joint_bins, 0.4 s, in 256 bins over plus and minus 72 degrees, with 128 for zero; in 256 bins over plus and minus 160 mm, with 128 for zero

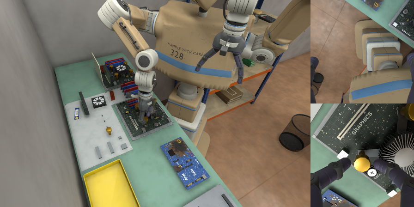R joints 119 -1 -128 101 -47 20 6, 363 -90 65, 0 0 -100, -100 -8 0, 33, tips 0 -25 146, 0 24 146. L joints 161 17 -111 109 -70 62 -89, 279 154 352, 0 0 -100, 0 -100 0, 126, tips 0 75 146, 0 -74 147. Torso joints 458. Base. Camera 846 180 719, -64 -30 -71, -45 89 3

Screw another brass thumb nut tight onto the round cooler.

128 128 128 128 128 128 44 67 128 128 128 128 128 128 128 128 128 128 128 128 128 255 128 128 128 128 128 128 128 128 128 128
